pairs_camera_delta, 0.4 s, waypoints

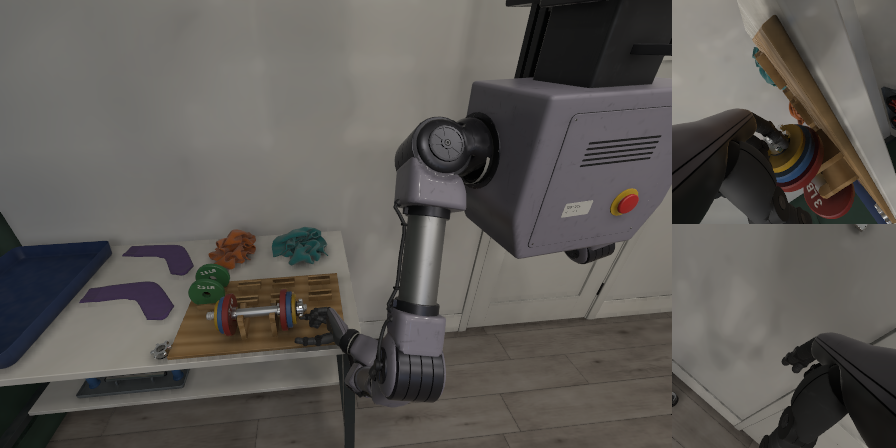R 635 -45 1274, 2 86 51, -22 -49 84, 96, tips 15 -12 123, 26 105 124, 5 106 125, -16 106 122, -40 102 103. L -98 293 900, -100 1 3, -2 50 -86, 52, tips 15 -2 124, 25 -93 126, 5 -44 74, -11 -40 66, -27 -37 59. Base. Camera 1590, -2 -86 -51

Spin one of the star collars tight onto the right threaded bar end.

R: position x=-1 y=+0 z=+0 | L: position x=+5 y=-14 z=-10 rotation rx=+0.4 ry=-0.2 rz=+0.2 grip=-3 thumb thumb_x=+0 thumb_y=-2 thumb_z=+0 index index_x=+0 index_y=+3 index_z=+0 middle middle_x=+0 middle_y=+0 middle_z=+0 ring ring_x=+0 ring_y=+0 ring_z=+0 little little_x=+0 little_y=-1 little_z=-1 | base forward=+0 left=+0 turn_left=+0.0
